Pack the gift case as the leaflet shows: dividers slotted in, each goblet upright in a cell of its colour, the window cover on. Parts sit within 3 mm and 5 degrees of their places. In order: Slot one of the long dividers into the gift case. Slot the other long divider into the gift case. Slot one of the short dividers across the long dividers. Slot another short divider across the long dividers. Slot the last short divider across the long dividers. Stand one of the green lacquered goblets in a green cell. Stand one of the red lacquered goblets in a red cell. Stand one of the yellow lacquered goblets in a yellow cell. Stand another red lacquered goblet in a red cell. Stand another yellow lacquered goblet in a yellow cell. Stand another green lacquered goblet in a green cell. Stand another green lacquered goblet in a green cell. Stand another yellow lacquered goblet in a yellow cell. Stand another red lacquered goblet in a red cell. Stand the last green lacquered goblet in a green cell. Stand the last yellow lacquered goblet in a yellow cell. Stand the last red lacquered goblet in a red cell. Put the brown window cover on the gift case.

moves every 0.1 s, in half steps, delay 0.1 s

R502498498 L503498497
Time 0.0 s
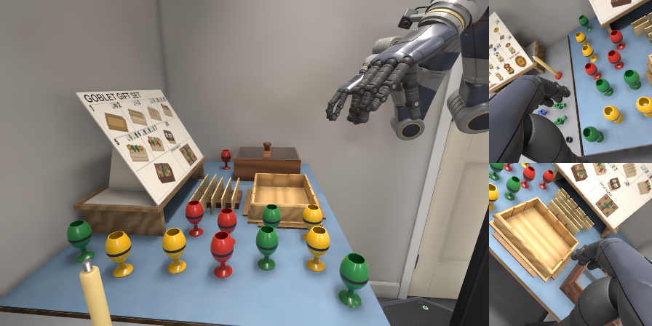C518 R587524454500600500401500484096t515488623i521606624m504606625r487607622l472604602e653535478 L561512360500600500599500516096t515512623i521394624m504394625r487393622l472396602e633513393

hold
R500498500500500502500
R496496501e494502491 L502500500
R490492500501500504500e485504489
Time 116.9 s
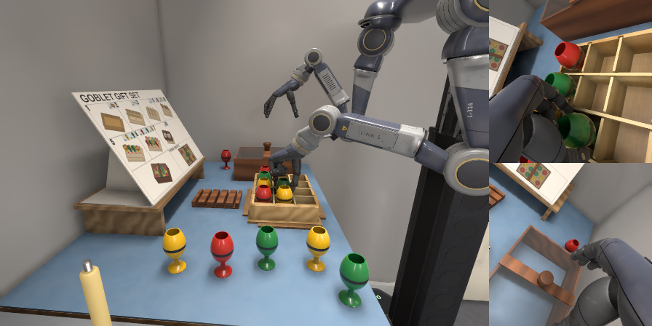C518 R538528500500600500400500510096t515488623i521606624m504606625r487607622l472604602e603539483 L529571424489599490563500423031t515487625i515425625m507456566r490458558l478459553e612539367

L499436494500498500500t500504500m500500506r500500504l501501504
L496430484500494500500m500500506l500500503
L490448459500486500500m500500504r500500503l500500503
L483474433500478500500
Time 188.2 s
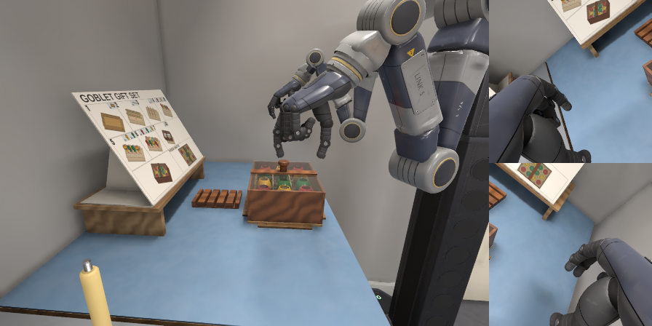C518 R539528500500600500400500510058t515510625i523583625m506583625r490540566l478539560e604540482 L525528361500600500600500490039t515490625i515417625m507456574r490460566l479461560e591539371

hold
hold
hold
hold
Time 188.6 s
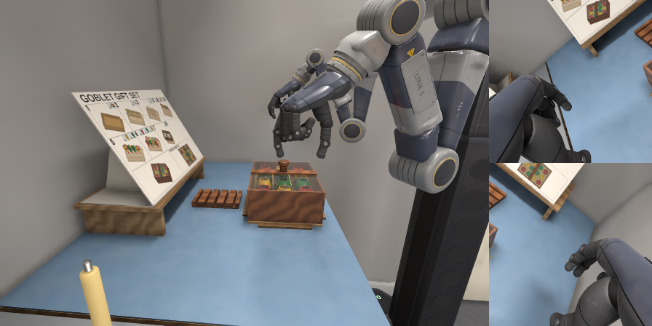C518 R539528500500600500400500510058t515510625i523583625m506583625r490540566l478539560e604540482 L525528361500600500600500490039t515490625i515417625m507456574r490460566l479461560e591539371

done
